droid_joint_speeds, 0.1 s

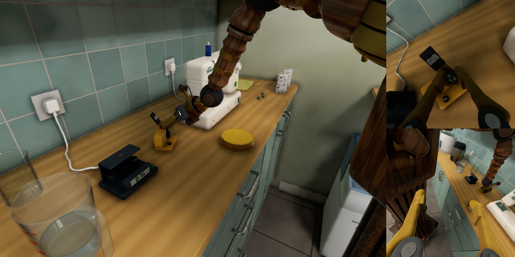R joints 129 43 33 116 13 -53 60, 347 -88 310, -36 85 -38, 92 40 3, 100. L joints 104 2 -17 88 58 29 161, 548 487 68, 41 67 -62, 75 -64 -19, 18. Torso joints 565. Camera -139 477 416, 87 -10 -48, -12 -99 -1

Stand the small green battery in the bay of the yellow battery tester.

[0.00, 0.00, 0.00, 0.00, 0.00, 0.00, 0.00, 0.00, 0.13, 0.03, -0.01, 0.12, -0.08, -0.01, 0.01, 0.82, 0.000]
